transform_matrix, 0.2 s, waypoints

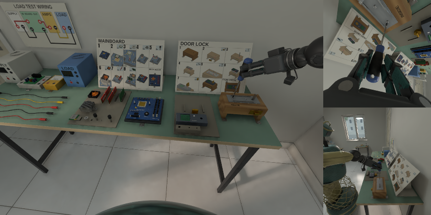R 731 -262 1052, 66 43 -62, -57 82 -3, 32. Camera 131 13 1343, 73 12 -68, 16 -99 0
matrix: -0.496 -0.566 0.659 0.731 -0.365 0.824 0.433 -0.262 -0.788 -0.026 -0.615 1.052; gripper: 0.032

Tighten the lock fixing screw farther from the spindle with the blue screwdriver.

matrix: -0.523 -0.518 0.677 0.731 -0.337 0.855 0.394 -0.261 -0.783 -0.022 -0.622 1.048; gripper: 0.000
